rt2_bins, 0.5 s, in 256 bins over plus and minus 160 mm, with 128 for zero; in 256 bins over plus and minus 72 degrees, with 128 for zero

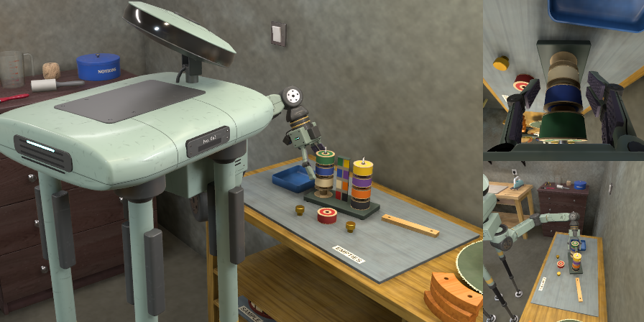R 755 27 103, -2 -50 -87, 100 -3 0, 75. Base. Camera -832 -916 866, 73 58 -37, 62 -79 0

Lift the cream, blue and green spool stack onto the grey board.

0 128 117 121 127 128 128 96 128 128 128
